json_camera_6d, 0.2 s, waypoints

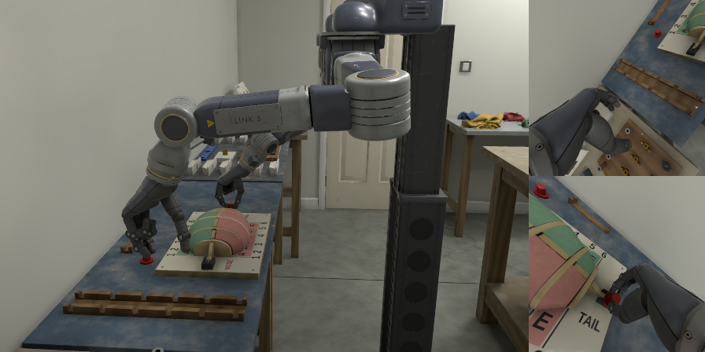R -111 93 1560, 1 96 27, -100 -2 8, 14, tips 14 30 124, 24 58 125, 6 60 125, -10 43 56, -22 41 51. L -174 125 847, 24 96 16, 87 -14 -47, 66, tips 15 -6 124, 24 -87 126, 6 -88 125, -10 -40 66, -21 -39 60. Base. Camera 553, -1 -96 -27
{"right": {"position": [-0.111, 0.093, 1.560], "rotation": [-0.084, 0.272, -0.959, -0.996, -0.016, 0.083], "gripper": 0.014, "thumb": [0.014, 0.030, 0.124], "index": [0.024, 0.058, 0.125], "middle": [0.006, 0.060, 0.125], "ring": [-0.010, 0.043, 0.056], "little": [-0.022, 0.041, 0.051]}, "left": {"position": [-0.174, 0.125, 0.847], "rotation": [0.424, -0.256, 0.868, 0.872, -0.143, -0.468], "gripper": 0.066, "thumb": [0.015, -0.006, 0.124], "index": [0.024, -0.087, 0.126], "middle": [0.006, -0.088, 0.125], "ring": [-0.010, -0.040, 0.066], "little": [-0.021, -0.039, 0.060]}, "base": [0.000, 0.000, 0.000]}

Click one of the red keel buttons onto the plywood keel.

{"right": {"position": [-0.111, 0.093, 1.560], "rotation": [-0.084, 0.272, -0.959, -0.996, -0.017, 0.083], "gripper": 0.017, "thumb": [0.014, 0.028, 0.124], "index": [0.024, 0.060, 0.125], "middle": [0.006, 0.061, 0.125], "ring": [-0.010, 0.043, 0.056], "little": [-0.021, 0.041, 0.051]}, "left": {"position": [-0.174, 0.125, 0.847], "rotation": [0.424, -0.256, 0.869, 0.872, -0.143, -0.468], "gripper": 0.066, "thumb": [0.015, -0.006, 0.124], "index": [0.024, -0.087, 0.126], "middle": [0.006, -0.087, 0.125], "ring": [-0.010, -0.040, 0.066], "little": [-0.021, -0.039, 0.059]}, "base": [0.000, 0.000, 0.000]}
